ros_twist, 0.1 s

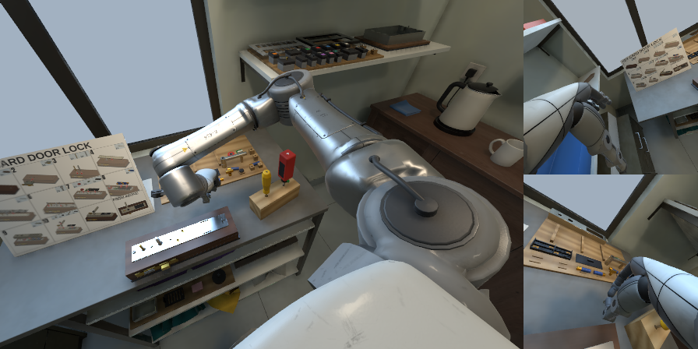R 570 -187 110, 6 -11 -99, 71 -69 12, 0, tips 18 42 122, 19 60 124, 7 47 73, -11 45 64. L 405 514 466, 0 0 -100, -100 0 0, 104, tips 9 10 133, 25 -112 135, 7 -113 135, -11 -113 131. Base. Head -39 46. Camera 117 -49 662, 54 -44 -72, -63 -78 0

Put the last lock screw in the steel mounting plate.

right_twist: {linear: {x: -0.033, y: 0.135, z: 0.010}, angular: {x: 0.06, y: -0.06, z: 0.00}}
right_gripper: {position: 0.000}
right_thumb: {thumb_x: 0.000, thumb_y: 0.000, thumb_z: 0.000}
right_index: {index_x: 0.000, index_y: 0.000, index_z: 0.000}
right_middle: {middle_x: 0.000, middle_y: 0.000, middle_z: 0.000}
right_ring: {ring_x: 0.000, ring_y: 0.000, ring_z: 0.000}
left_twist: {linear: {x: 0.000, y: 0.000, z: 0.000}, angular: {x: 0.00, y: 0.00, z: 0.00}}
left_gripper: {position: 0.104}
left_thumb: {thumb_x: 0.000, thumb_y: 0.000, thumb_z: 0.000}
left_index: {index_x: 0.000, index_y: 0.000, index_z: 0.000}
left_middle: {middle_x: 0.000, middle_y: 0.000, middle_z: 0.000}
left_ring: {ring_x: 0.000, ring_y: 0.000, ring_z: 0.000}
cmd_vel: {linear: {x: 0.000, y: 0.000}, angular: {z: 0.00}}
head: {pan: 0.00, tilt: 0.00}
